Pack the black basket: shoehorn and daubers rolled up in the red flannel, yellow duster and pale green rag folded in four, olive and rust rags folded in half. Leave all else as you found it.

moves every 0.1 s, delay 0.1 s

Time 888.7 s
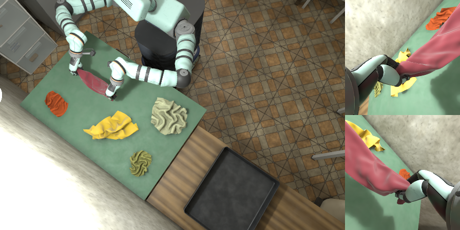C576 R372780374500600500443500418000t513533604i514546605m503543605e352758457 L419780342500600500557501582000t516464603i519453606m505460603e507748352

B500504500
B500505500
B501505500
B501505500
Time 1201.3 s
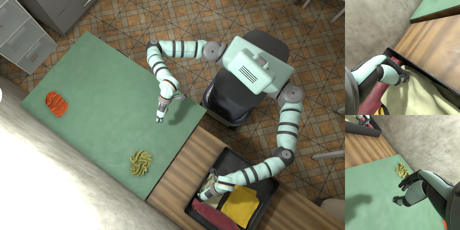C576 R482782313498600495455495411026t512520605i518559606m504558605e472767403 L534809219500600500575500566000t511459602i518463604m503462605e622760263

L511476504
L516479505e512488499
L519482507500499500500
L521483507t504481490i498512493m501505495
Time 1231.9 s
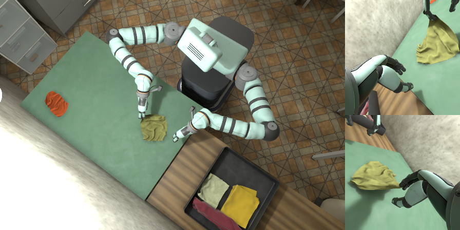C576 R456792322498599489477489403034t513516604i517563605m503562605e422756413 L504792288492600495583510554034t513484604i518437605m503437605e602747290

R490494500 L504493491502500497500
R497497500501500500500
hold
hold
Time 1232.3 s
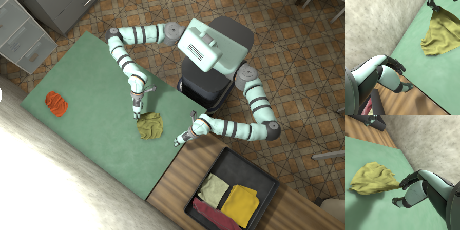C576 R452790322499600495477494403034t513516604i517563605m503562605e422755413 L506790285495600498584505554034t513484604i518437605m503437605e602747290

hold
R498503506
R496508511
R495509513
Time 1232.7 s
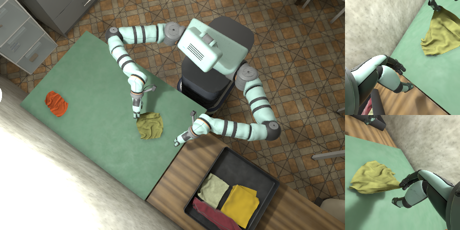C576 R451792324499600494477494403034t513516604i517563605m503562605e421756415 L506790285495600498584505554034t513484604i518437605m503437605e602747290

R494508513
R494508513
R495509513
R495509513
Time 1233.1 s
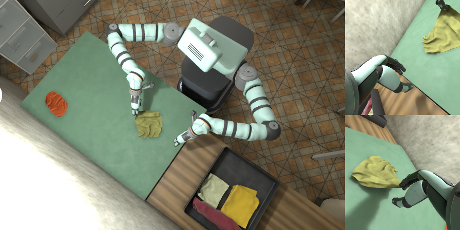C576 R448796330499600494477494403034t513516604i517563605m503562605e420758422 L506790285495600497584505554034t513484604i518437605m503437605e602747290

R495508513
R496507513
R496507514
R497507515
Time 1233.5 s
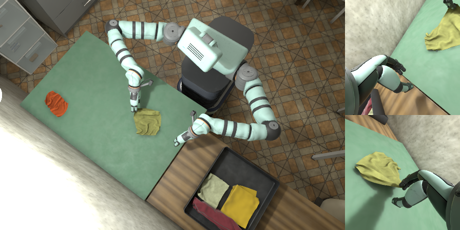C576 R446801335499600494477494403034t513516604i517563605m503562605e420758429 L506790285495600497584505554034t513484604i518437605m503437605e602747290

R497506515
R497506515
R498506515
R498506515
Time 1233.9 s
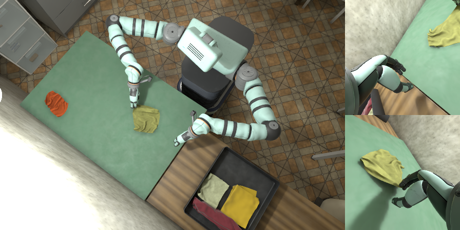C576 R444804342499600494477494403034t513516604i517563605m503562605e421758436 L506790285495600497584505554034t513484604i518437605m503437605e602747290

R498505515
R499504514
R499503512
R500501507
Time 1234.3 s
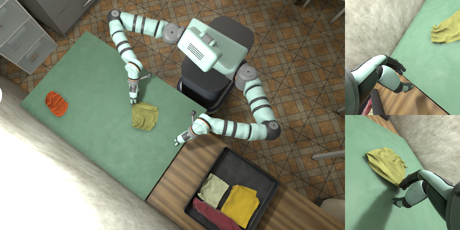C576 R444807347499600494477494403034t513516604i517563605m503562605e422757442 L506790285495600497584505554034t513484604i518437605m503437605e602747290

hold
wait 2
Ri500505500m500490501
Rm500487498
Rm500486496
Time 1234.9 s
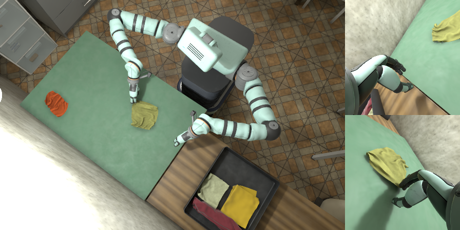C576 R444807348499600494477494403033t513516604i517565605m503558606e422757443 L506790285495600497584505554034t513484604i518437605m503437605e602747290

Rm501486494
Rm501488495
hold
Rm500496499
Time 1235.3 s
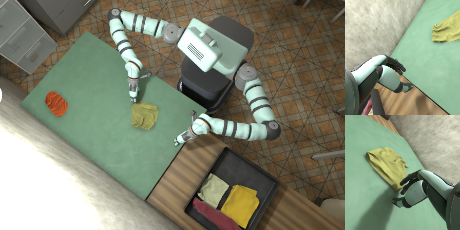C576 R444807348499600494477494403025t513516604i517568605m504541600e422757443 L506790285495600497584505554034t513484604i518437605m503437605e602747290

hold
hold
hold
R500494503
R499489506
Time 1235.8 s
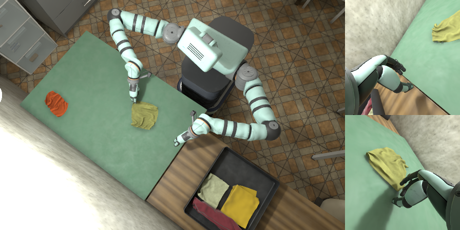C576 R443806348499600494477494403024t513516604i517568605m504539599e422757443 L505790285495600497584505554034t513484604i518437605m503437605e602747290

R498487507
R498487507
R499488507
R499488506
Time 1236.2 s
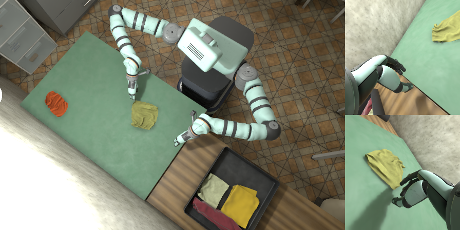C576 R442801351499600494477494403024t513516604i517568605m504539599e424754447 L506790285495600497584505554034t513484604i518437605m503437605e602747290

R500492504
hold
hold
hold
R500497495500499500500t500506500i500495500m499504506 L492500505500505500500t500495500i500504500m500505500e491499499
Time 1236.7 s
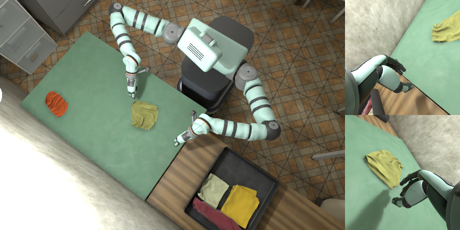C576 R442800352499600494477494403024t513516604i517568605m504539599e424754448 L506790285495600497584505554034t513484604i518437605m503437605e602747290

R499496490500498500500 L484501509499509501500
R499497488499497500500t500506500i500495500m499502504 L481501510499511501500t500495500i500504500m500505500
R500496488499497500500t500505500i500495500 L481501510500511501500t500496500i500504500m500505500
R500496489499497501500t500505500i500495500m500499500 L482501510500511501500t500496500i500504500m500505500
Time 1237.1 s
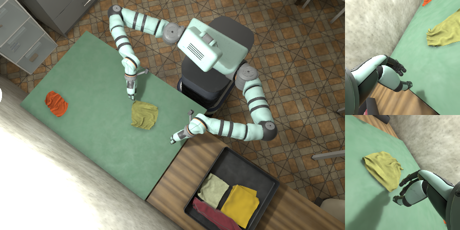C576 R442799348499600494481494402017t513522604i517563605m503542605e423755444 L498791288495600498590506542025t513479604i518441605m503442605e595748289

R500496489499498501500t500505500i500495500 L482500510500511501500t500496500i500504500m500505500
R500496488499498500500t500505500i500495500e497501488 L482500511500511501500t500496500i500504500m500506500
R499496488499497500500t500505500i500495500 L482501511500511501500t500496500i500504500m500506500
R500496489499497500500t500505500i500495500 L482501510500511501500t500496500i500504500m500506500
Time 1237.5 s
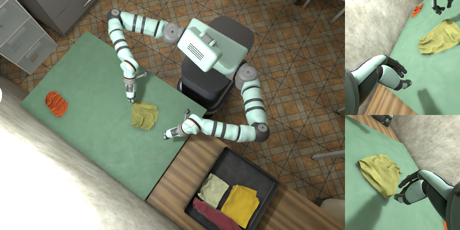C576 R441798342499600493484493401008t513528604i517556605m503542605e421755439 L490792293494600499596507527015t513475604i518446605m503449606e588750288

R500496489499498500500t500505500i500495500 L482501510500511502500t500496500i500504500m500506500
R500496488499497501500t500505500i500495500 L482501510499511502500t500496500i500504500m500506500
R500496488499497501500t500505500i500495500 L482501510499511501500t499496500i500504500m500505499
R500497488499498500500i500495500 L482502510500510501500t499495500i500504500
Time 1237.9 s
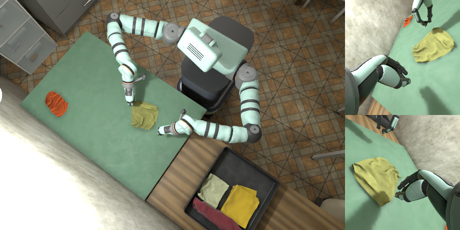C576 R441797337499600492489492401000t513534605i517550605m503542605e421757434 L481793297492600499599508510004t513470605i518451605m503456606e580753288

R500499487499498500500i500495500 L482504511500509501500t500495500i500505500
R501501485499497500500i500494500 L483506511500508501500t500495500i500505500
R501503483499497500500i500496500 L484507510500507501500t500497500i500504500
R501505482499497501500t500510496i500494497m501497498 L485508509500506501500t501491497i500505498m500503499
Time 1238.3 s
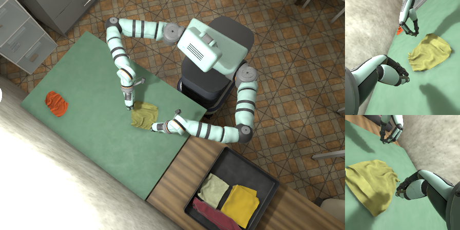C576 R440798330500600491493491401000t513535605i517545606m503542605e420759427 L473796301492600501600509496000t513465605i518455606m503458605e572757289

R502506482499497501500t501518493i499490495m501495497 L485509510500506501500t502479491i499513494m501507497
R503506482499497500500t501514495i500493496m500496498 L485509510500506502500t503476488i499515492m501508496
R502506483499497500500t501505499i500497499m500499500 L485509510500506502500t502486494i499509496m500504498
R502508486499498500500t501503499i500498499 L488510508500505501500t501496498i499504498m499501499
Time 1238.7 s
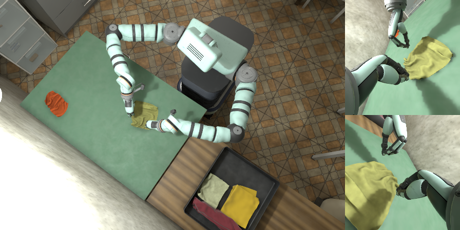C576 R441801322500600490498490400000t513539604i518545605m503541605e420762420 L465800305490599502599510487000t512461603i517457605m505460604e564762290

R502510489499498500500t500502499 L492512506t500500499i501501499m499499500e488508504
R501510494i500498499 L496511504500501501500t500500499
R501509499 L500509502i500501500
R501505501 L502505501
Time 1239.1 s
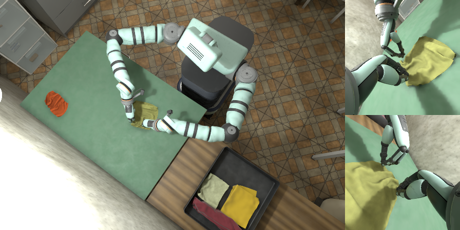C576 R441806318500599490500490401000t513537604i518545605m504541605e420765417 L462806308489599502598511483000t512463603i519455605m503459605e562765291

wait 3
Li499502499
Rt500504499i499497499 Lm500501500
L502499500
hold
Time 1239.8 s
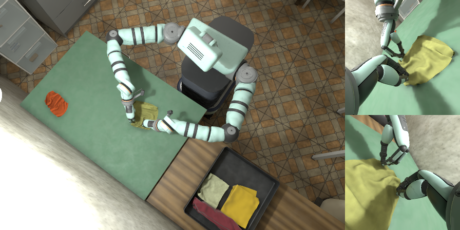C576 R441807318500599489500489401000t513537604i518545605m504541605e420765417 L462807308489599502598511483000t512463603i518456605m503459605e562765291

hold
hold
R501501500 L501501501
R501503500 L501503501
R501504501 L501505500
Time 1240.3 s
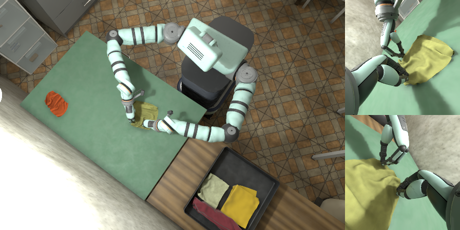C576 R441808318500599489500489401000t513537604i518546605m504541605e420766417 L462808308489599502598511483000t512463603i518456605m503459605e562766291

R502504501 L502505500t501493498i500506498m500503499
R502504500m500498499 L502505501t502480491i499514494m501507497
R501504500t502516493i499490496m500494497 L501504501t504470483i498521489m501511494
Rt503527485i499482491m501490494 L501502501t505471483i496520489
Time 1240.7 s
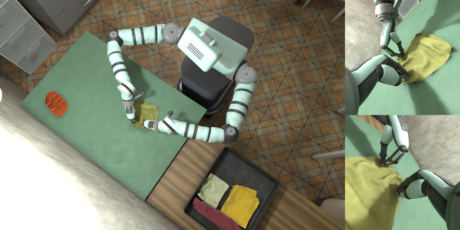C576 R441810318500599489500489401000t513538604i518545605m504541605e420767417 L462810307489599502598511483000t513460602i521459604m504461604e562767290

Rt505532480i498478488m501488493 Li496515491
R501500500m502490494 Li497516490
Rt506527483m502491495 Lt505477485
Ri498481489
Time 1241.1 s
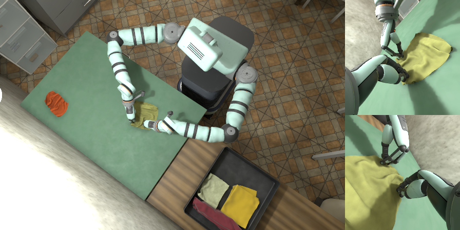C576 R441810318500599489500489401000t512545601i518542604m503538604e420767417 L462810308489599502598511483000t512455601i518461604m504461604e562767290

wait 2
R498500502i498482490
R495500503
R494500504
R493500504
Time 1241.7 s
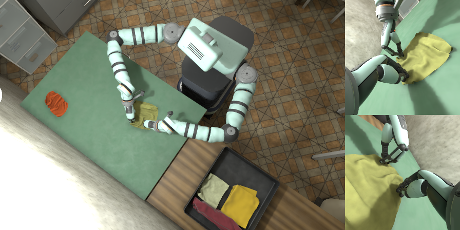C576 R439810318500599489500489401000t512546601i518542604m503538604e420767418 L462810308489599502598511483000t512455601i518461603m504461604e562767290

R493500504
R493500504
R493500504
R493500504
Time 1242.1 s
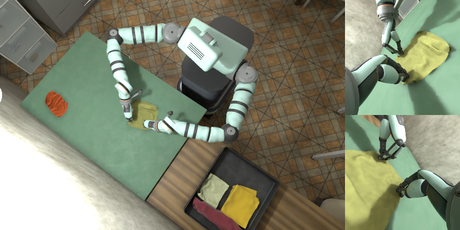C576 R436810320500599489500489401000t512546601i518542604m503538604e419767420 L462810308489599502598511483000t512455601i518461603m504461604e562767290

R493500504
R493500504
R493500504t505523485
R493500504
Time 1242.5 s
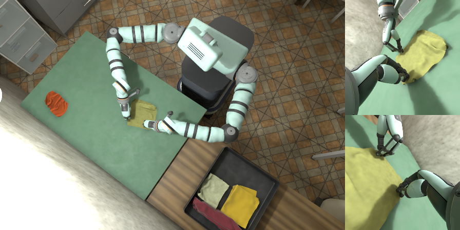C576 R433810321500599489500489401000t512546601i518542604m503538604e419767422 L462810308489599502598511483000t512455601i518461603m504461604e562767290

hold
R498500501
hold
hold
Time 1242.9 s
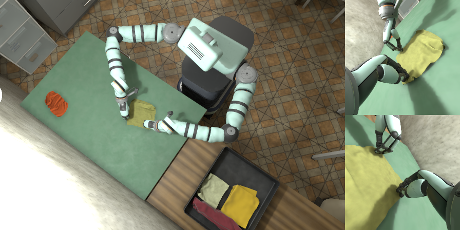C576 R432810322500599489500489401000t512546601i518542604m503538604e419767423 L462810308489599502598511483000t512455601i518461603m504461604e562767290

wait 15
R501491502
R503483504
R508484507
R514489509
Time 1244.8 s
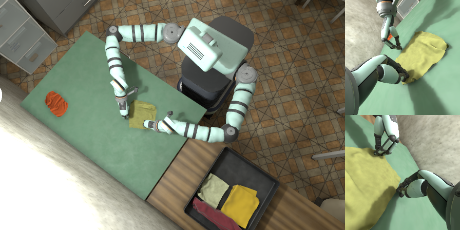C576 R433806323500599489500489401000t512546601i518542604m503538604e419764424 L462810308489599502598511483000t512455601i518461603m504462604e562767290

R516493510501500500500
R517496511502500500500t504514492i498488494m501496497
R517498511t502508495i500492497m500497498
R517498511501500500500t501502498i499497499m500499499
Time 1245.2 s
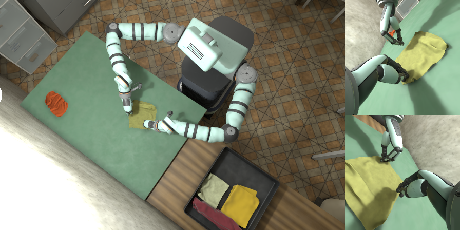C576 R439804328500600491500491400000t513547601i520540603m504539604e419762427 L462810308489599502598511483000t512455601i518461603m504461604e562767290

R518498512502500500500t499495501i498503502m500501500
R518497511t499493502i499504502m501502501
R518497511502500500500
R518498511
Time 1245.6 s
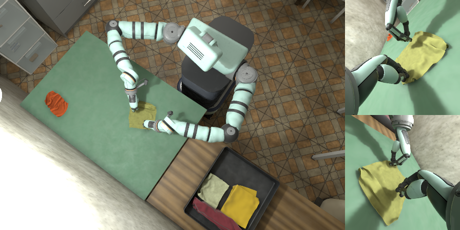C576 R447804333500600492500492400000t512546600i519542605m504539604e420761429 L462810308489599502598511483000t512455601i518461603m504461604e562767290

R518499511t498494501i501502501m500501501
R518500511
R518502510501500500500t498494501m499502501
R518505508t497494501e499499497
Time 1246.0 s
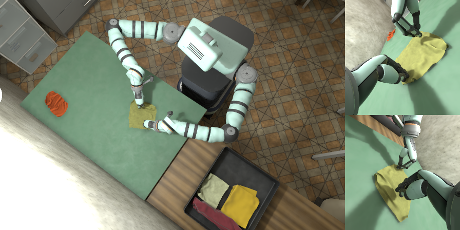C576 R454804338499600493499493400000t512545599i520542605m504538604e420760430 L462810308489599502598511483000t512455601i518461603m504461604e562767290

R516508507i501503501
R512510505
R507510503t497494501
R503510501i501503501
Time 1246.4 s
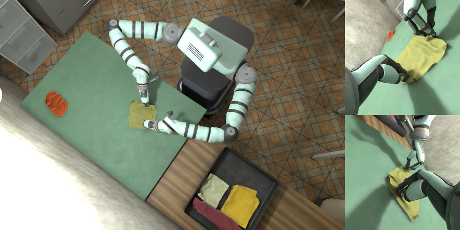C576 R460808340499600494499494400000t512544599i520542605m503538603e420761429 L462810308489599502598511483000t512455601i518461603m504461604e562767290

Rt498500500i500499500m500500501
R501501501t500512495i499491496m500496498
Rt502522489i498484491m501492496
Rt503522488i497486491
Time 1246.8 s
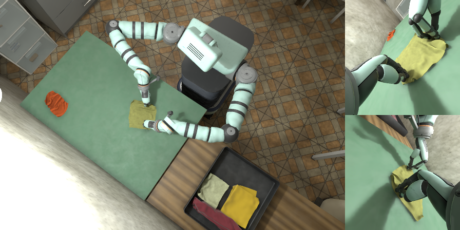C576 R460810341500600494499494400000t512547598i521538604m503537603e419762429 L462810308489599502598511483000t512455601i518461603m504461604e562767290

R501500500i498490493m501494496
Rt504514491i501490493
hold
R501498503i500491495
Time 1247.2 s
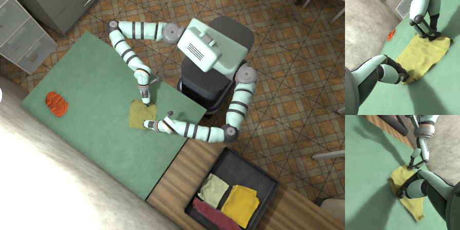C576 R460811340500600494499494400000t511553597i516534600m504533601e419762428 L462810308489599502598511483000t512455601i518461603m504461604e562767290

R502498505
R502499507t505514491i500491494
R502499507
R502498507
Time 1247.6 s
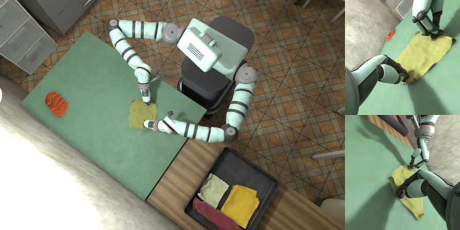C576 R461811343500600494499494400000t512553597i517535601m504534601e420761431 L462810308489599502598511483000t512455601i518461603m504461604e562767290

R502498507i499490494
R502499507
R502499507
R502499505
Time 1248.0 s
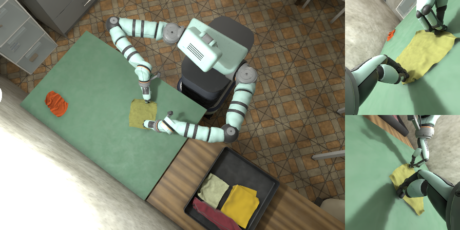C576 R461811346500600494499494400000t512554597i517535601m504534601e420760434 L462810308489599502598511483000t512455601i518461603m504461604e562767290

hold
hold
R501491501 L501495500
R501486501m500497498 L502489500
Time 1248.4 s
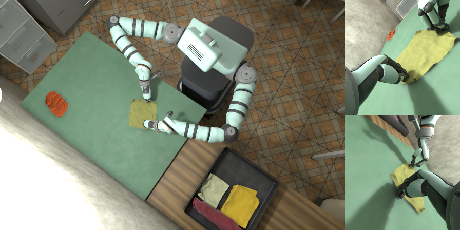C576 R461810347500600494499494400000t512554597i517535601m504534601e420760434 L462810307489599502598511483000t512455601i518461603m504461604e562767290

R501489500t504511493i499492495m500498498 L502490501
Rt502504499i500496497m499501500
Rt501497504i501501499m499503501
Rt500489507i502506501m498506503 L501498500m501509494
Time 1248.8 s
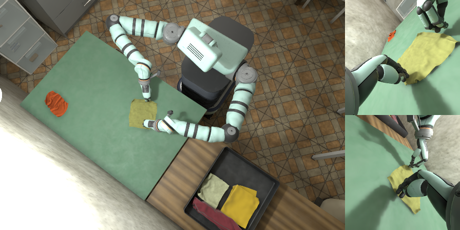C576 R461807347500600494499494400000t511554598i518536601m503536602e420759435 L462808308489599502598511483000t512455601i518461603m504461604e562766290

Rt500486506i501507501m499505502 Lt503484489i499512494m500506496
Rt499485505i501506501m499505502 Lt502491494i500507497m500503498
Rt499487504i501504501 Lt501500498i501502500m501500500
Rt499490504i501502501m500503501 Lt500507502i502497502m501498501
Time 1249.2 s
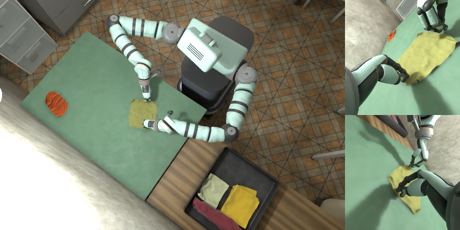C576 R461807347500600494499494400000t512550600i519541601m503538602e420759435 L462807307489599502598511483000t512454600i520461604m503461604e562766290

R499495501t498488505i501503502m500505502 L503495500t499509502i500495502m500496501
R496489503500499500500t498479507i502510503m499512503 L506488500500498500500t498517503i501489503m499489502
R492487503t498473506i502520503m499518502 L509486500500494499500t498526503i502481503m499483502
R486489502500499500500t497469505i502522502m499521502 L512489500500490499500t498529503i501480502m500478502
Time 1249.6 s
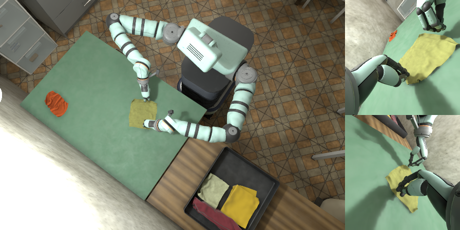C576 R459804347500600494500494400000t512543603i521547603m502545603e421757438 L464804307490599502599510487004t511468602i521450607m502452606e564763290

R482492501500498500500t498475503i501517501m500518501 L513492500500488499500i499486500m501485500
R481493501t499485500i499507500m501511500 L514493500500488499500t500509500i498492499m501491499
R481493500500499500500t501492499m501505500 L514492500500488499500t501503501i498497499
R481492500500498500500i498501500 L514492500500487499500e507485501
